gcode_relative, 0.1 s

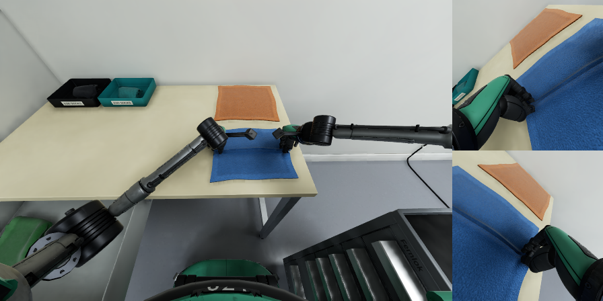R 535 -220 818, 2 0 -100, 100 4 2, 1, tips 14 35 124, 22 52 126, 3 50 125, -12 47 122, -28 49 109. L 530 23 819, 3 0 -100, -100 -3 -3, 1, tips 15 -35 125, 22 -52 126, 3 -49 126, -12 -47 122, -28 -49 110. Base. Head 0 44. Camera 131 0 1296, 63 0 -77, 0 -100 0

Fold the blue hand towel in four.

T1 G91 G1 X0.0 Y0.0 Z0.0 A0.0 B0.0 C0.0 S0.0
T2 G91 G1 X0.0 Y0.0 Z0.0 A0.0 B0.0 C0.0 S0.0
